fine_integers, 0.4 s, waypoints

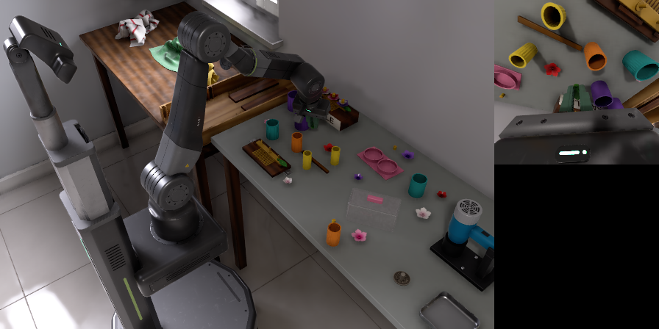R 595 -15 96, 27 15 -95, -49 87 0, 10. Base. Camera -240 -916 1068, 39 62 -69, 82 -57 -5
59513,-1522,9582,-7220,27377,1102,1001,0,0,0

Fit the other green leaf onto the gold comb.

52846,2774,10969,-13074,25368,2109,782,-15,-23,0
